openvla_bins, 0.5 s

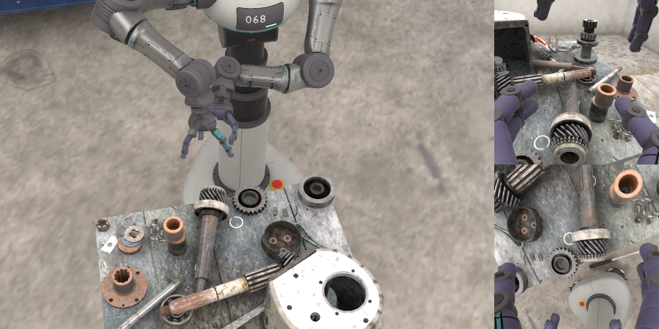R -84 -24 1465, 10 84 53, -98 -1 19, 83, tips 0 -50 96, 8 49 97, -8 49 97. L -67 -60 1540, -10 88 -47, -100 -9 3, 55, tips 0 33 96, 8 -33 97, -8 -33 97. Camera 1394, 3 -61 -80

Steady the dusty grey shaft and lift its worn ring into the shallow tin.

127 149 156 128 128 128 255 128 128 128 128 128 128 128 128 128 127 149 156 128 128 128 168 128 128 128 128 128 128 128 128 128
